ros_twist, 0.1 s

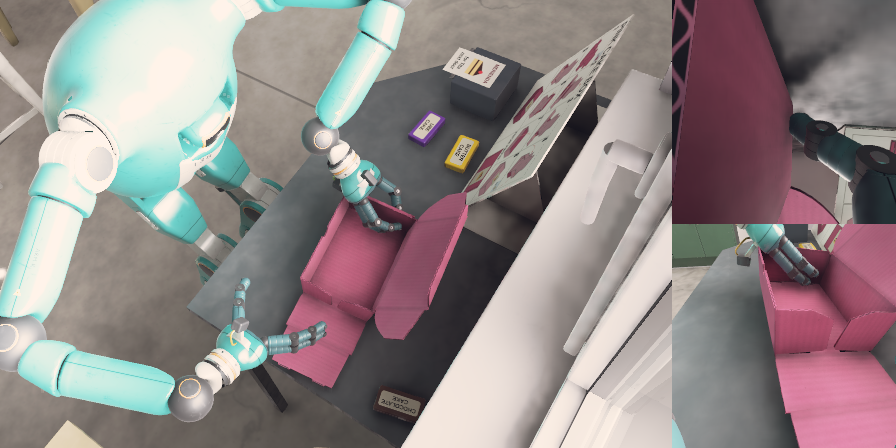R 482 -239 102, 5 95 -29, 100 -5 1, 126, tips 0 -87 138, 12 86 139, -12 86 139. L 551 45 31, 69 -4 -72, 4 100 -2, 6, tips 0 11 145, 12 -13 145, -12 -11 146. Base. Camera 916 -528 1185, -35 38 -86, 84 53 -11

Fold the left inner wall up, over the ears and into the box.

right_twist: {linear: {x: 0.000, y: 0.000, z: 0.000}, angular: {x: 0.00, y: 0.00, z: 0.00}}
right_gripper: {position: 0.126}
right_thumb: {thumb_x: 0.000, thumb_y: 0.000, thumb_z: 0.000}
right_index: {index_x: 0.000, index_y: 0.000, index_z: 0.000}
right_middle: {middle_x: 0.000, middle_y: 0.000, middle_z: 0.000}
left_twist: {linear: {x: -0.006, y: 0.003, z: 0.000}, angular: {x: 0.17, y: -0.02, z: 0.34}}
left_gripper: {position: 0.000}
left_thumb: {thumb_x: 0.000, thumb_y: 0.000, thumb_z: 0.000}
left_index: {index_x: 0.000, index_y: 0.000, index_z: 0.000}
left_middle: {middle_x: 0.000, middle_y: 0.000, middle_z: 0.000}
cmd_vel: {linear: {x: 0.000, y: 0.000}, angular: {z: 0.00}}
